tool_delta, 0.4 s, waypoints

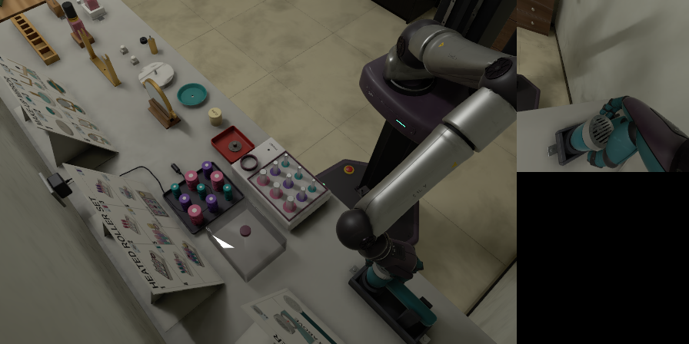R 284 889 299, -1 100 0, 99 1 -10, 69, tips 15 5 124, 24 88 125, 6 89 126, -10 40 66, -21 39 60. Base. Camera 1067, -1 85 53, 100 2 0

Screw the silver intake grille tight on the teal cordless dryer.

R500499501499500421489t500505500i500495500m500495500r500500500l500500500 B500500500
